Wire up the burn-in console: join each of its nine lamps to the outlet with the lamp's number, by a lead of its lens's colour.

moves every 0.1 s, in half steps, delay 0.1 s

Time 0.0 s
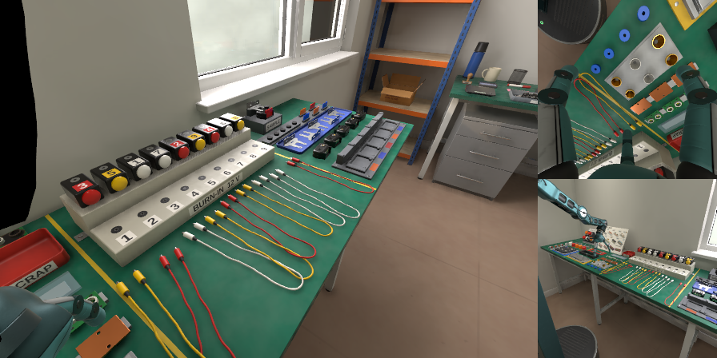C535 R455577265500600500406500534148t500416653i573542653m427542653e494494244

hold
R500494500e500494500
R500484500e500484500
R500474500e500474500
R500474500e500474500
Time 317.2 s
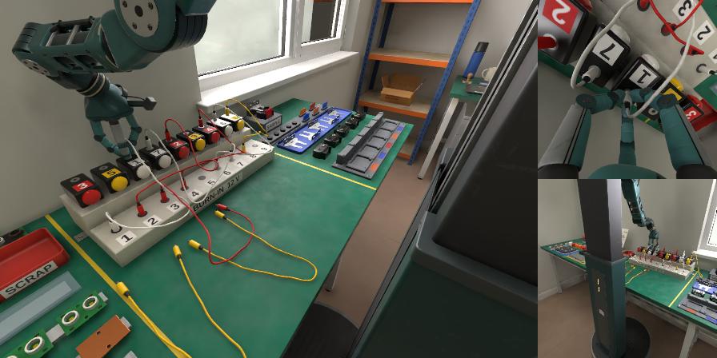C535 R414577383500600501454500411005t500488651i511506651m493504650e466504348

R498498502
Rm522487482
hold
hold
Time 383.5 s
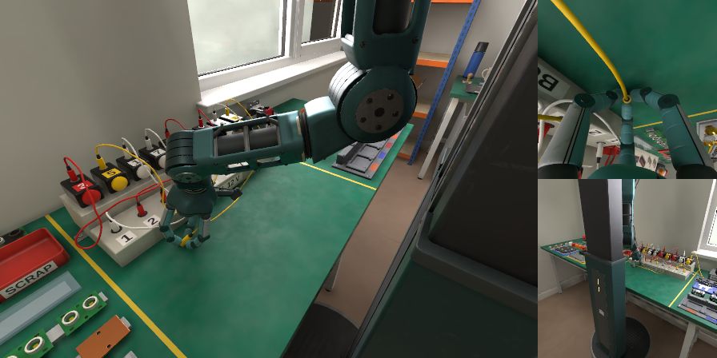C535 R458607341475596488492486401012t500486652i512507652m487507652e534526329

R492490497513500472500
R492490497511500472500
R492492497511500474500
R496494497507500483500
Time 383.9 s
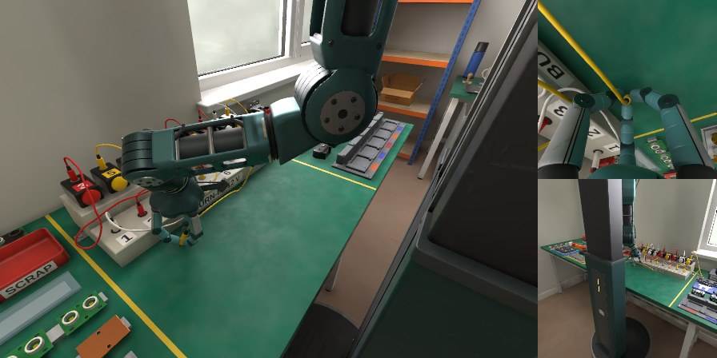C535 R457605341495600497491497401011t500486652i512507651m488507651e522527329

hold
hold
hold
hold
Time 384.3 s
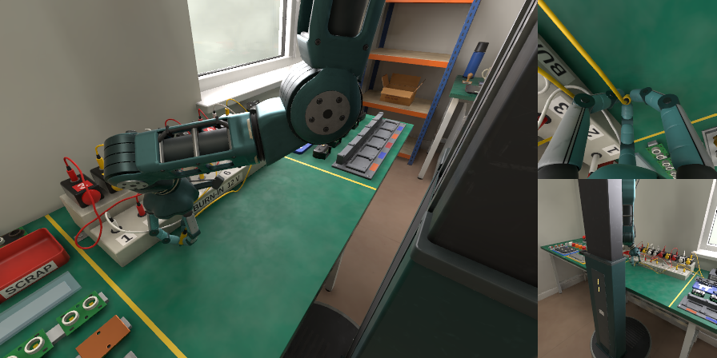C535 R457605340500600500490500400011t500486652i512507651m488507651e518527329

R510458510500502500500
R521418520
R529400532500504500500
R532406545t500502499i497498499
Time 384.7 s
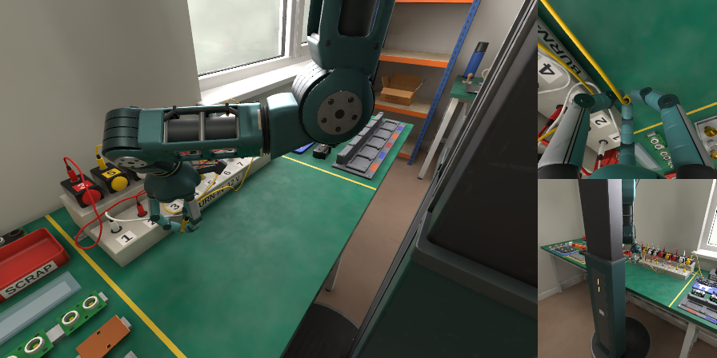C535 R460592344499600500489500401011t500486652i512507651m488507651e524527329

R533422565t500503499i496498498m503498498
R533438583500502498500
R532450593500504498500
R531452595
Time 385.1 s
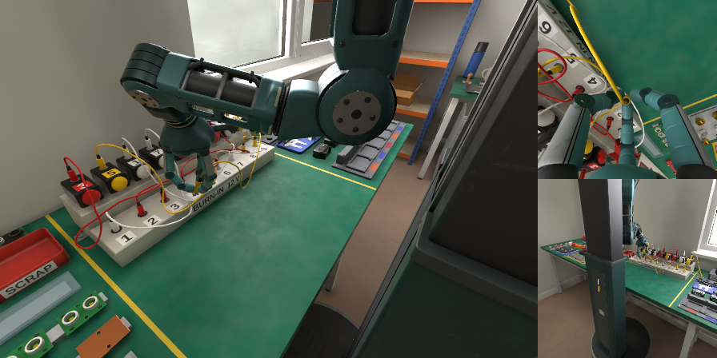C535 R467578360500600499487499401010t500486652i511506651m488507651e528527328

R527452596502502500500
R518454599502502500500
R498460601502504498500
R477464604
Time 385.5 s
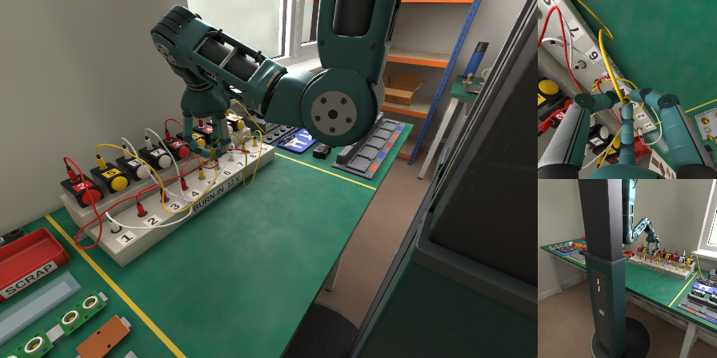C535 R470569379500600499485499401010t500486652i511506651m488507651e522527329

R465468601502502498500
R463470601502502500500i497498499m502499499
R456476598502504500500t500502499i498499499m501499500
R446484594
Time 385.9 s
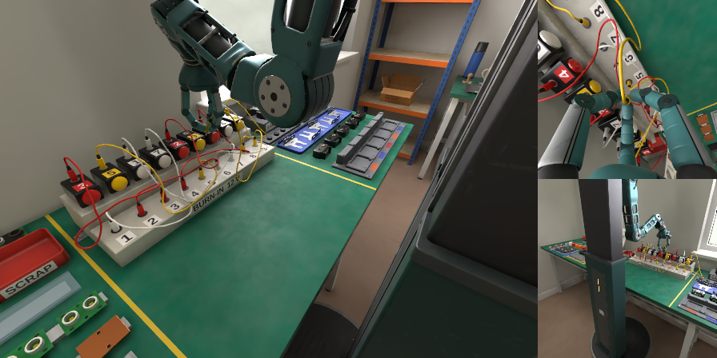C535 R462563400500600499483499401011t500486652i511507652m488507651e507525342

R436498584i497498498
R427512578500502500500m503498499
R429536568t500503499i496498498m503498498
R441554558
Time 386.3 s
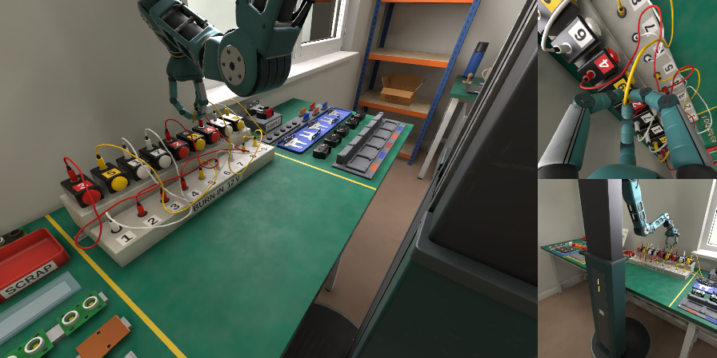C535 R449565417501600499482499402010t500486652i511507651m488507651e493518356

R465552534
R488534512
R500516498
R503506496t500502499i497498499m501499500
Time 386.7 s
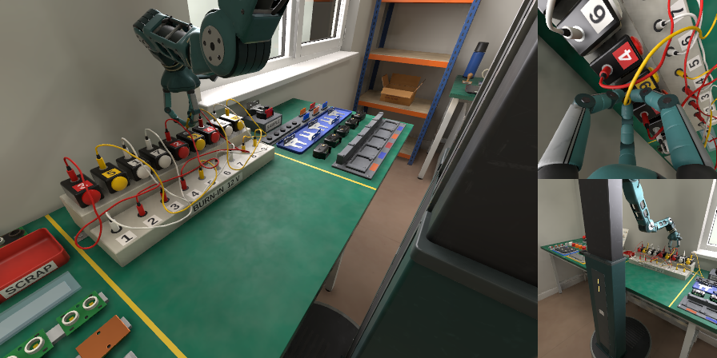C535 R444573421501600499482499402010t500487652i511507651m488507651e489515360

hold
hold
R496504499m502499499
R492508499502500500500
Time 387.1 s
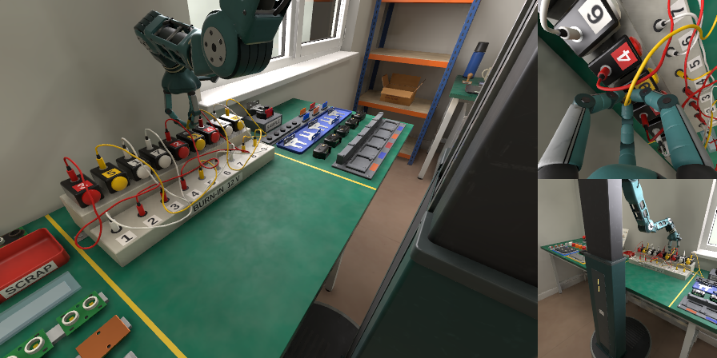C535 R444574421500600499482499402011t500486652i511507652m488507652e489515359

R492510497
R496508497
R496504497
R492502497
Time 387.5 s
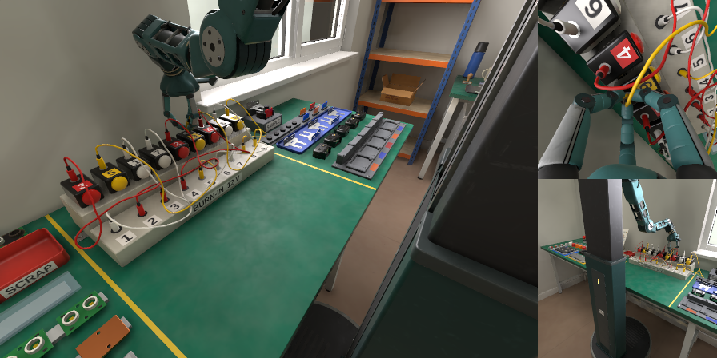C535 R443575421500600500482500402010t500487652i511507652m488507651e489515359

R491500496
R491500496
hold
hold
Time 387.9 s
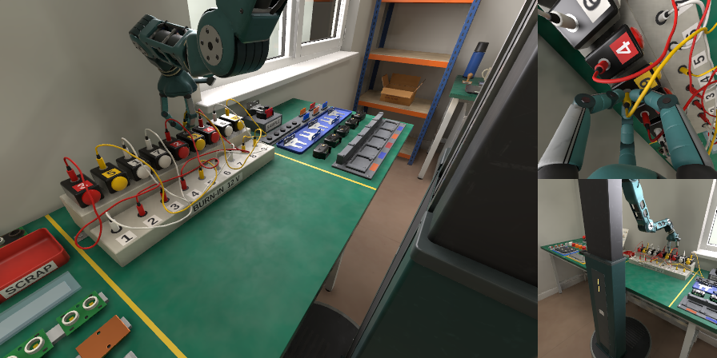C535 R441575420500600500482500402010t500487652i511506652m488507651e488514359

hold
hold
R498502500t500505498i493496496m506497497
R498504500t500511495i486492492m513493493
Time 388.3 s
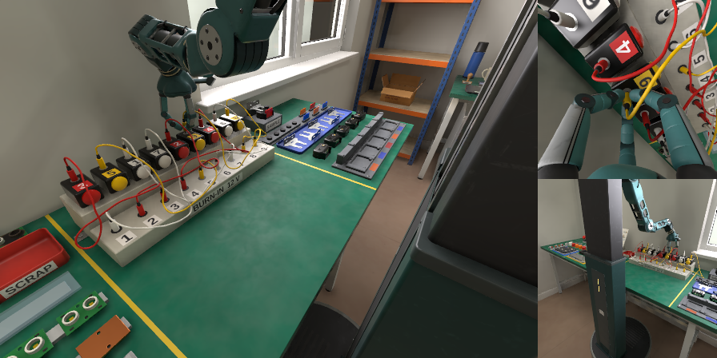C535 R441575420500600500482500402009t500487651i511506651m489507651e488514359

Rt500514492i482490488m517490489
R500506500t500515491i481489487m518490488
R500508500t500517490i479488485m520489486
R500514500t500514492i481489487m517490488
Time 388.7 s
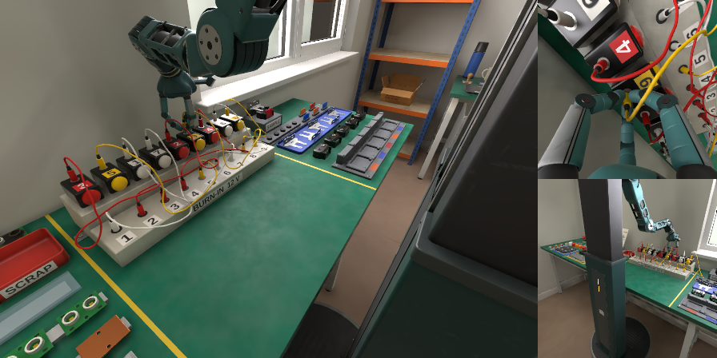C535 R441576420500600500482500402006t500488651i510506651m490506650e488514359

R500520498t500516491i479488485m520489487
R500524498t500518489i477487483m522488484
R500528498t500519488i476486482m523487483
hold
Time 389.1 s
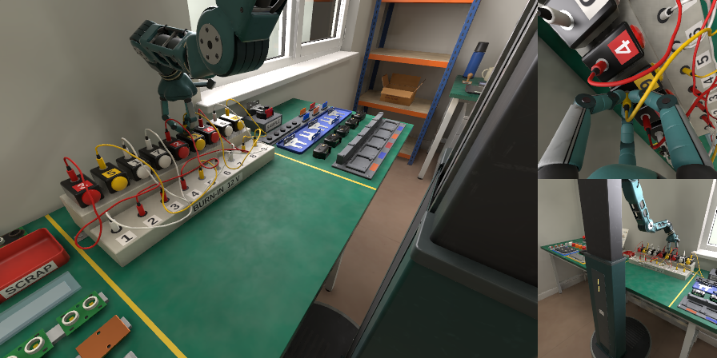C535 R441578420500600501482501402006t500489650i509505650m490506650e488514359

Rt500519489
hold
hold
R498510500
R498502500t500514493i482490488m517490489
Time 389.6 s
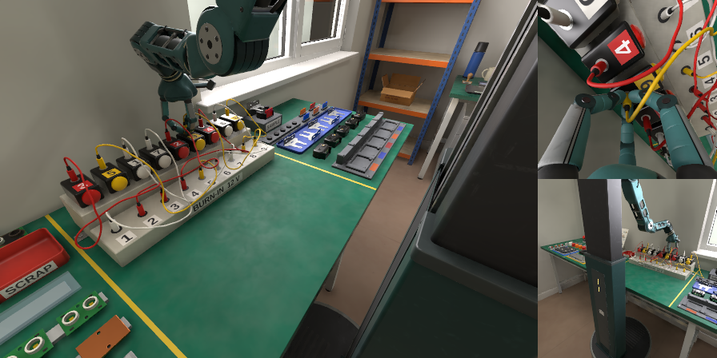C535 R441578420500600501482501402006t500489650i509505650m490506650e487514359

R498502500t500505498i493496497m506496497
Rt500500499i501500500m499500500
Rt500499500
Rt500499499i501501499m499501499
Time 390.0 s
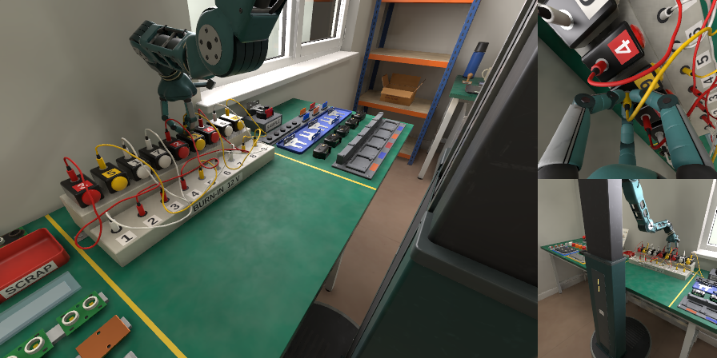C535 R441577420500600500482500402009t500487651i511506651m489506650e488514359

R500502500t500499500
hold
hold
hold
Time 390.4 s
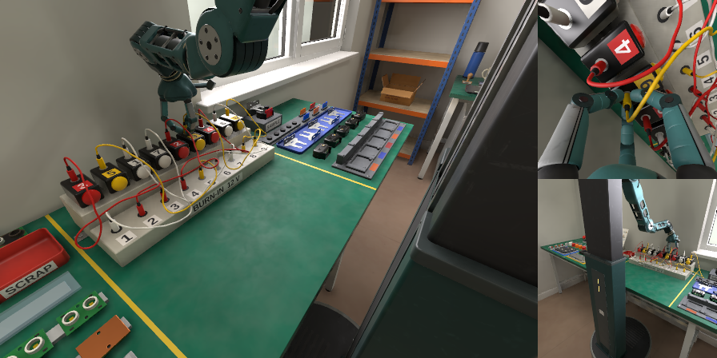C535 R441578420500600500482500402011t500486651i512507650m488507650e488514359

R500492500
R500486502
R500488502
hold
hold
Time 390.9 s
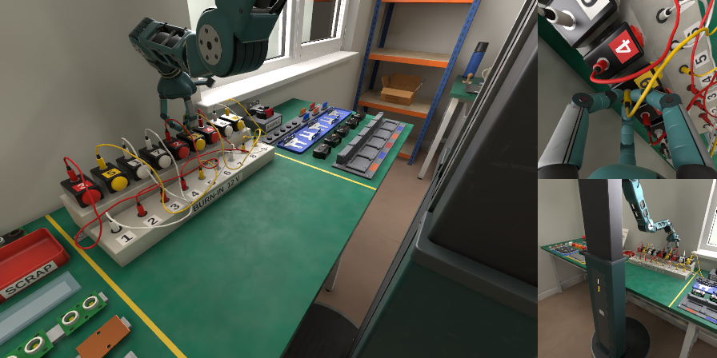C535 R441576420500600500482500402012t500485651i512507650m488507650e488514359

hold
Rt500502502i500500502m499501503
hold
Rt500503501i499499502m500500502
Ri497498501m503498501
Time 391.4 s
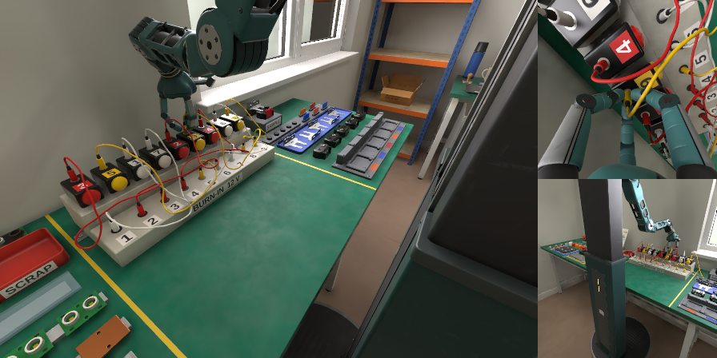C535 R441576420500600500482500402012t500487653i513507652m487508652e488514359

Rt500507497i493496496m507496496
Rt500516491i481489487m519489487
Rt500516491i481489486
Rt500516491
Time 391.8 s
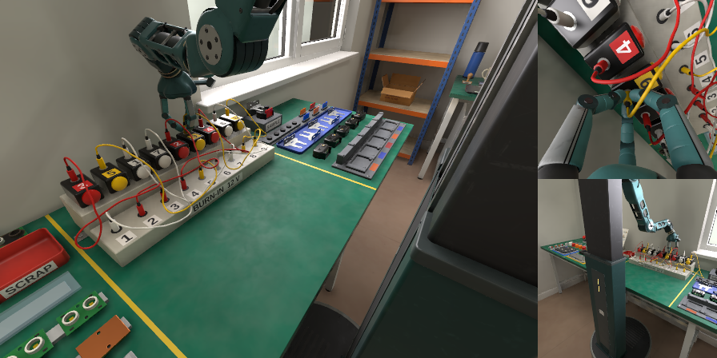C535 R441576420500600500482500402006t500489652i511506652m490506651e488514359

Rt500515492
R500500498
R500504498
R500508498
R500512498
R500518498t500517489i479488485m519489486
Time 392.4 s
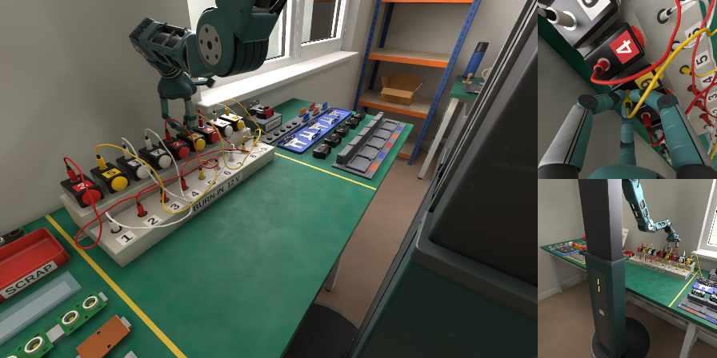C535 R441576420500600501482501402006t500490652i511506651m490506651e488514359

R500520498t500520488i476486482m523487484
Rt500523485i472483477m527485479
Rt500527482i468481472m531482474
Rt500528480i467480470m532482472
hold
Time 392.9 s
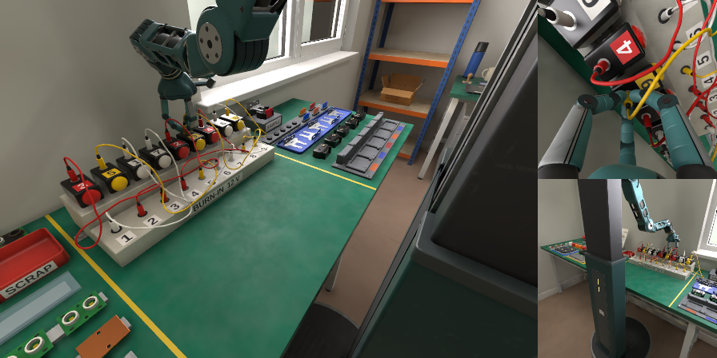C535 R441577420500600501482501402005t500491651i510506650m490506650e487514359

R501512496i466480470
R501502496i465480468m533481470
R501496496t500529479i465479467m534481470
hold
R501496496
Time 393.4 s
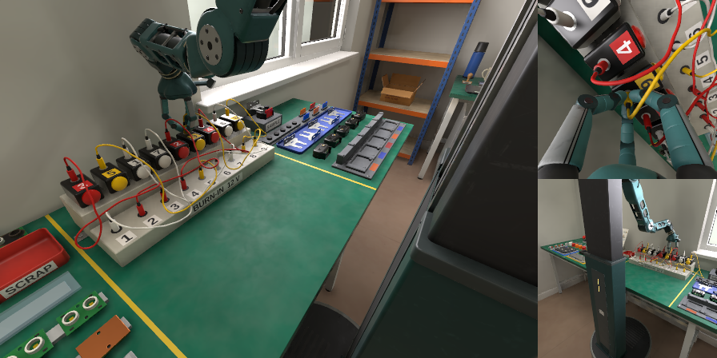C535 R441577420500600500482500402005t500491651i510506651m490506650e488514359

hold
hold
hold
R500498500t500516491i480488486m519489487
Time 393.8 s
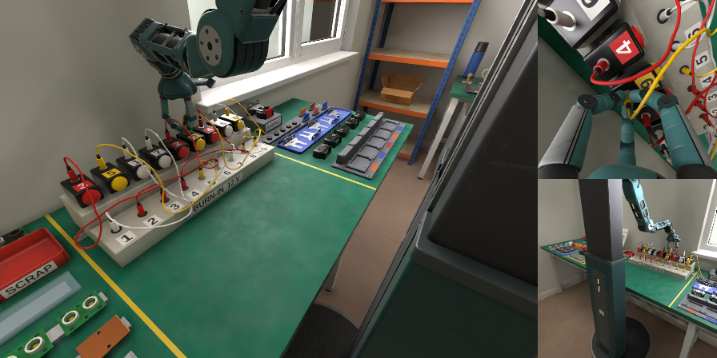C535 R441576420500600500482500402005t500491651i510506651m490506650e488514359

Rt500499500i499500500m501500500
R500500500i501500500m499500500
Rt500499500i501500500m499501500
Rt500499499i501501499m499501499
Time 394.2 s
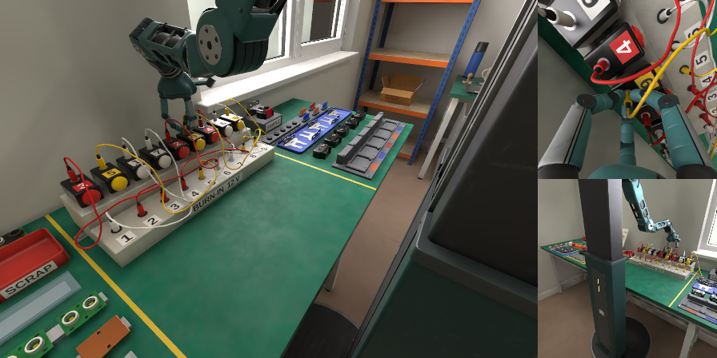C535 R441576420500600500482500402010t500488651i512507651m488507651e488514359

Rt500498499i501501499m498501499
Rt500491500i507504500m493504500
Rt500491501i508505501m492504501
Ri505503502m495503502
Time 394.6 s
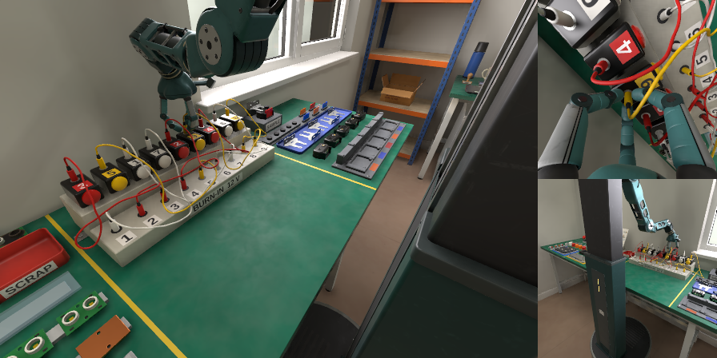C535 R441576420500600500482500402020t500482651i516509651m484509650e488514359

R502492500t500497501i502501501
R502456500m499501501
R502418498500502502500t500496500i503502500m497502500
R514410490501510506500t500491500i508504500m492505500
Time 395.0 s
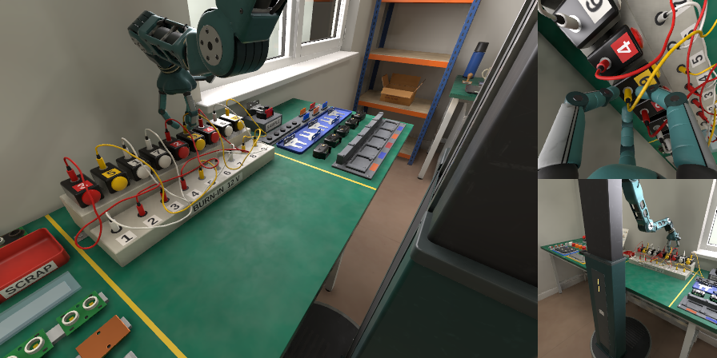C535 R441568420499600500481500402030t500477652i520512652m480512652e488515359

R528426479502518509500t500486500i512507500m488507500
R539456463504526513500t500483500i515508500m485509500
R544478451503532519500t500483500i516509500m484509500
R547494442502534521500t500483500i516509500m484509500
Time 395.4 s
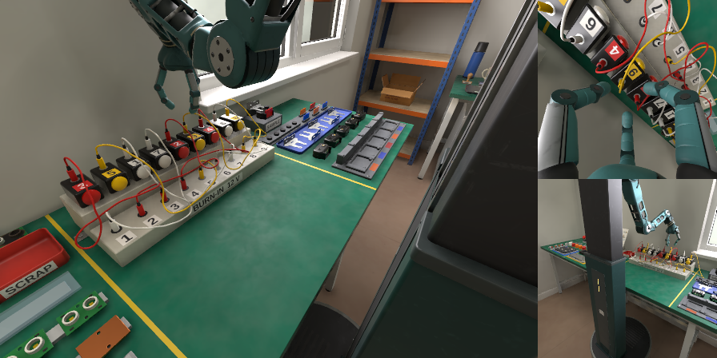C535 R448557414490599504465500406067t500457652i536521652m464521652e495519353

R546498439500534520500t500483500i516509500m484509500
R544500437498534520500t500486500i513507500m487507500
R542500437498534522500t500492500
R542500437500532522500
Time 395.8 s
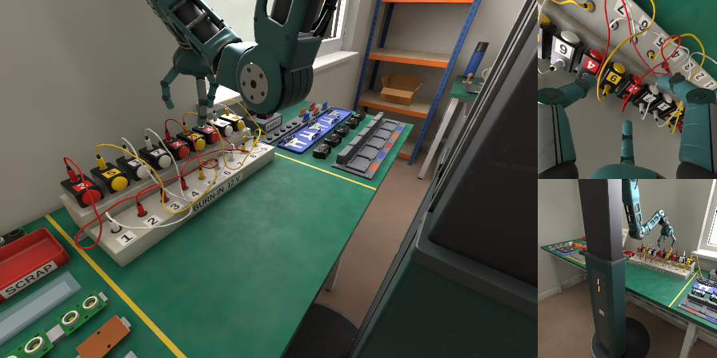C535 R457557401476597508444493418104t500439652i552530653m448530653e507525342

R544500437500532520500
R544500437500534520500
R544498437498534520500
R542498437498532522500
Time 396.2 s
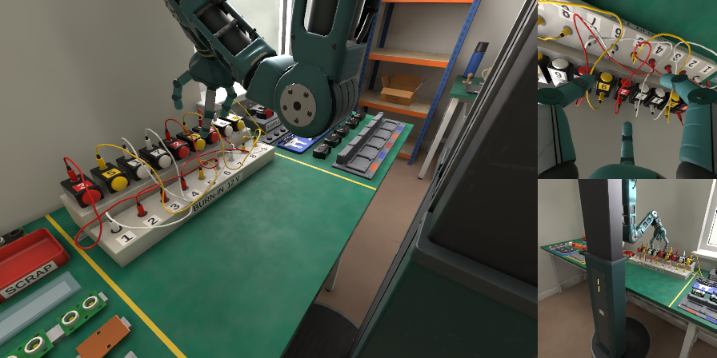C535 R466556388464592516428484433106t500439652i553531653m447531652e521527330

R539500442500530520500
R525500462500520512500
hold
hold
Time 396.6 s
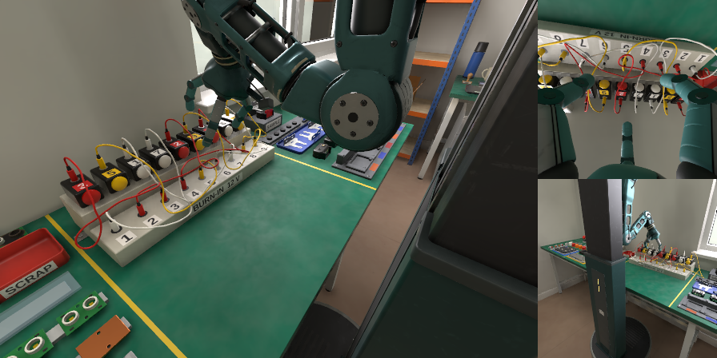C535 R471556380458588522420477444106t500439652i553531653m447531652e531526323

R497502504
hold
hold
hold
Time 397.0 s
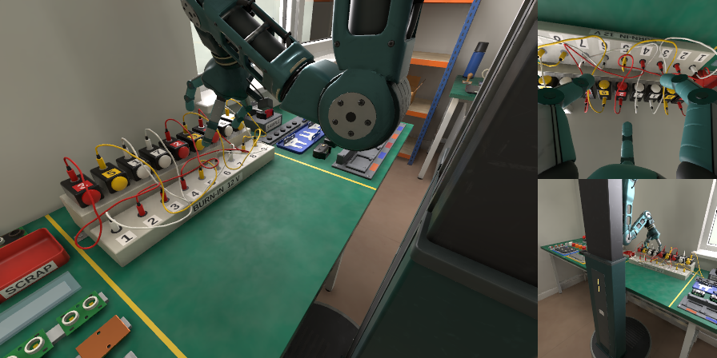C535 R471556380459588522420477444106t500439652i553531653m447531652e531527323

hold
hold
hold
hold
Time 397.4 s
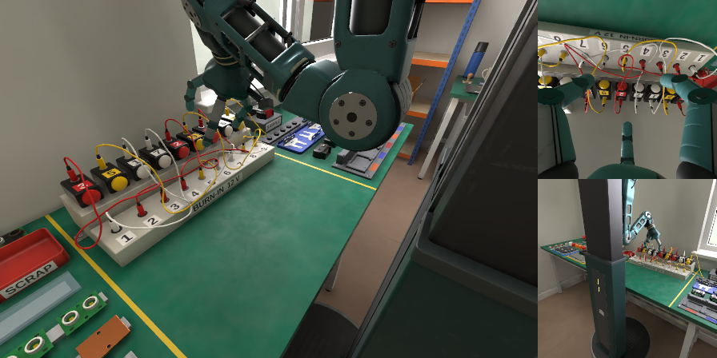C535 R471556380459588522420477444106t500439652i553531653m447531652e531527323

hold
hold
hold
hold
hold
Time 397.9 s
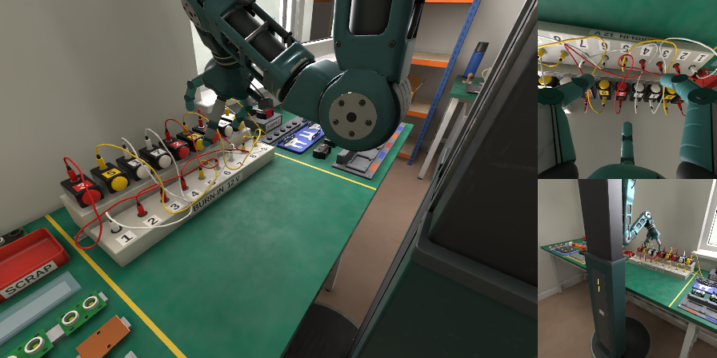C535 R471556380459588522420477444106t500439652i553531653m447531652e531527323

hold
hold
hold
hold
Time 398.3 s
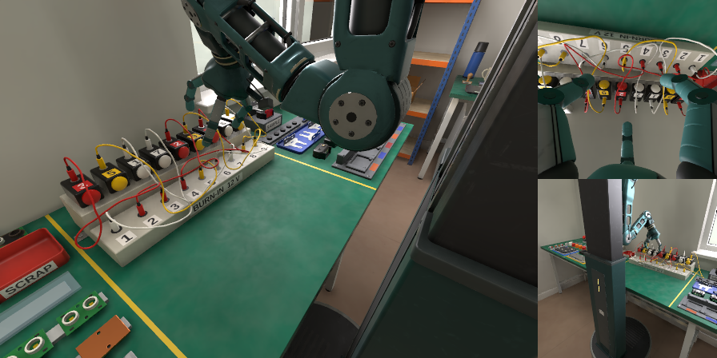C535 R471556380459588522420477444106t500439652i553531653m447531652e531527323

done
